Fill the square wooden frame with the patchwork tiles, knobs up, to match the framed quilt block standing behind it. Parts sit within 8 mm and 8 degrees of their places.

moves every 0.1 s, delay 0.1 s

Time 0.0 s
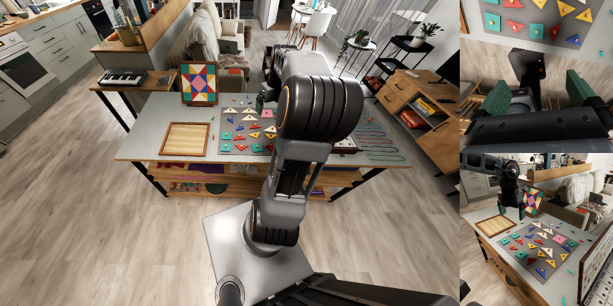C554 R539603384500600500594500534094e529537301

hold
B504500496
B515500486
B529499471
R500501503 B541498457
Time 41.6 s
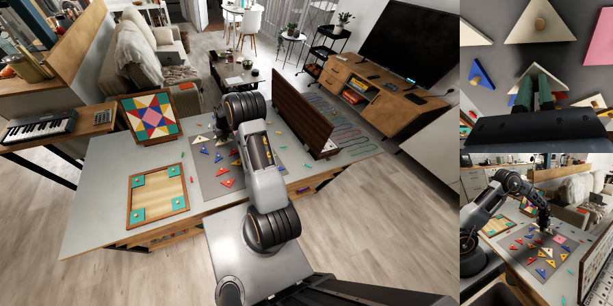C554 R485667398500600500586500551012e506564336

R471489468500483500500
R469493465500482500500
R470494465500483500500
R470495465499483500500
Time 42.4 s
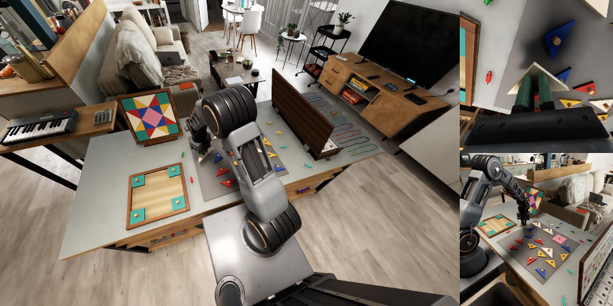C554 R460662370500600501552499586012e496554321

R469501465499482501500
R469502465500483501500
R469503466500483500500
R470505466500483500500
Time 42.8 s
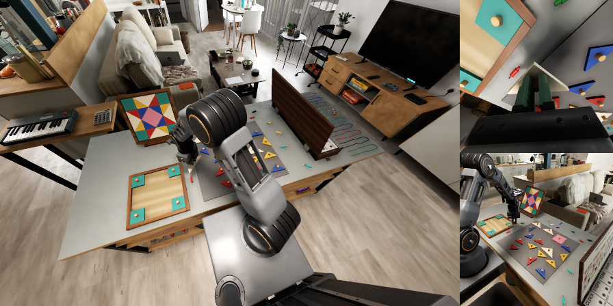C554 R447662355500600500526500596012e490552314

R470506466500483500500
R470506465500482500500
R470507466499482500500
R475510471499484500500
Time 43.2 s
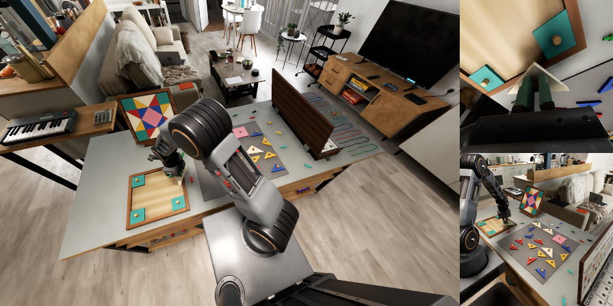C554 R432666338500600500496500600012e481554306

R481513478500487501500
R489517488500492501500
R497518497
R500512500
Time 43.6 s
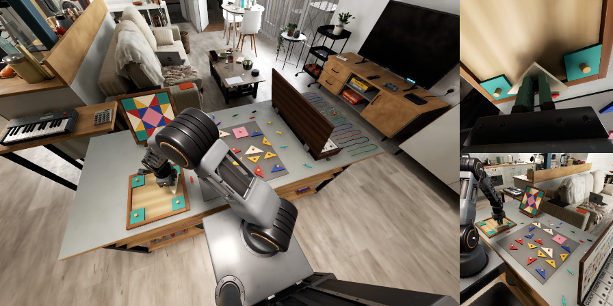C554 R427673332500600500483500599012e475559305

hold
R500500500
hold
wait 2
R500504500
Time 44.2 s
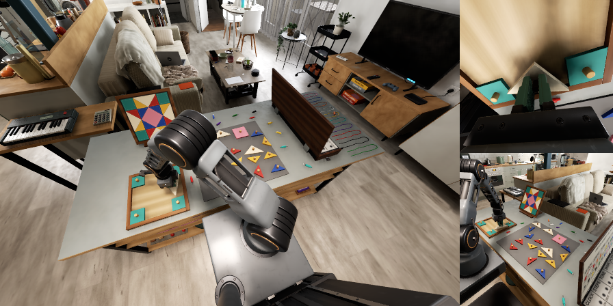C554 R426674332500600500483500599012e475559305

R500508500
R501508500500499500500
R503505500500496500500
R507502501500491500500
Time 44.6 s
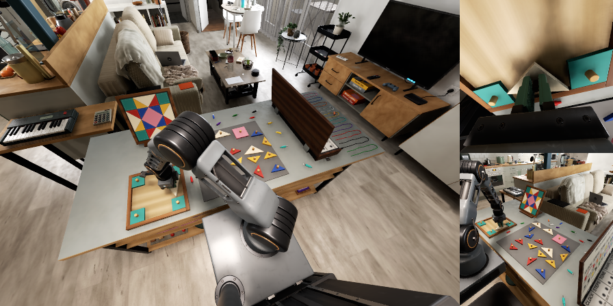C554 R427677332500600500482500598012e474561306

R510501501500487500500
R511500501500485500500
R510501500500486500500
R506501500
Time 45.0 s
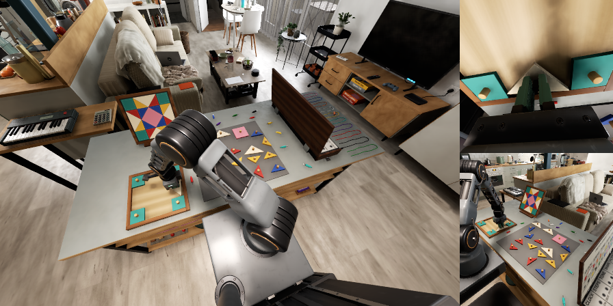C554 R430677332500600500465500594012e475560306

R503500500500498499500
hold
hold
R501500500500500500510
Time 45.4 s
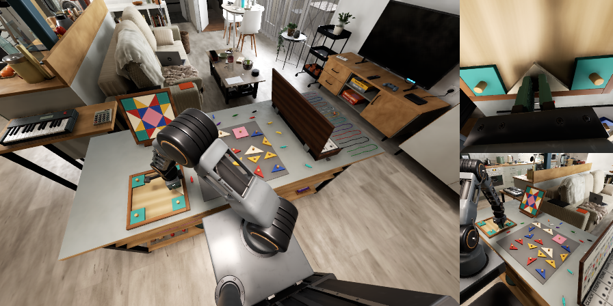C554 R432677332500600500459500591012e476559306

hold
hold
hold
hold
hold
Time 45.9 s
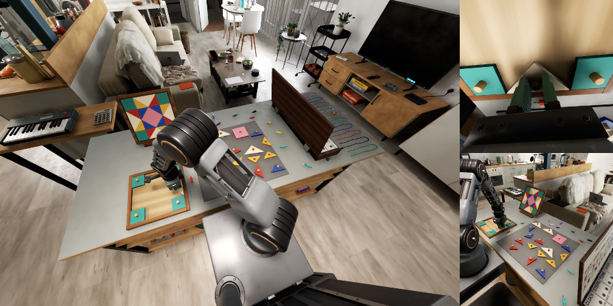C554 R432677332500600500459500591022e476559306

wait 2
R500488500
R502477501
R512473507
R523476513500500500504
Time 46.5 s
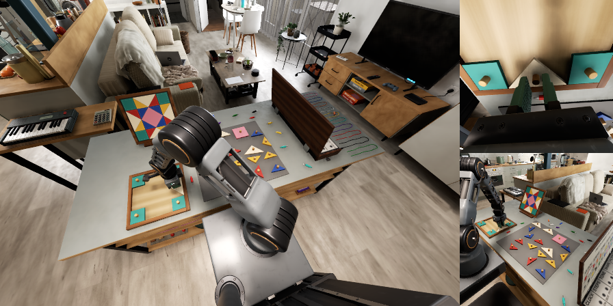C554 R432672332500600500459500591022e478556305

R534484520
R541491523
R544494525
R545494526
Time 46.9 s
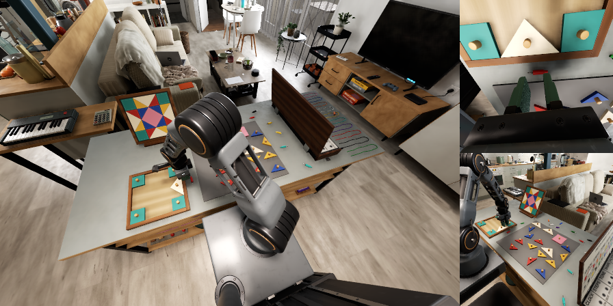C554 R446664340499600500459500591026e488549306

R544495526
R544496526
R545498526
R544498525
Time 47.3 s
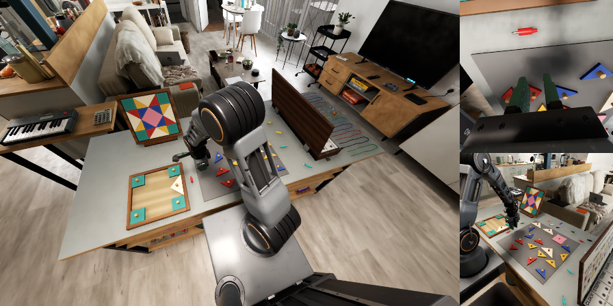C554 R465662351499600500459500591026e499546310

R545499525
R545500526
R544501526
R544502526501499499500
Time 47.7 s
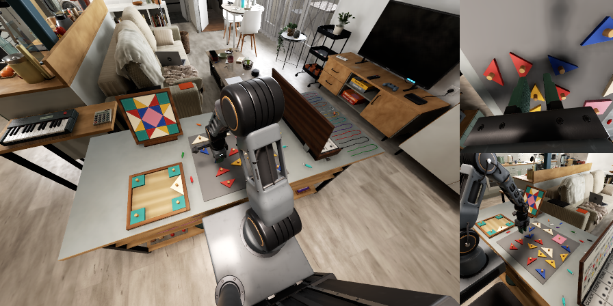C554 R485662362499600500459500591026e508545315

R544504526
R545504526
R545505526
R545506526
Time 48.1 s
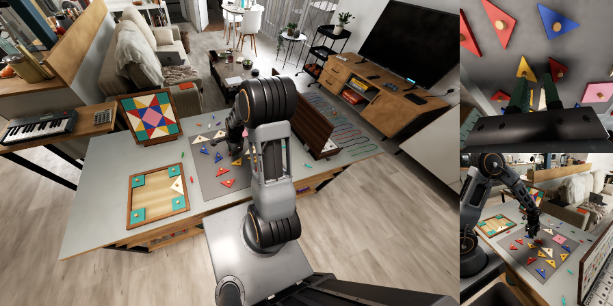C554 R507663374499600500458500591026e518548322

R544507526
R543508525
R537517522
R528524517
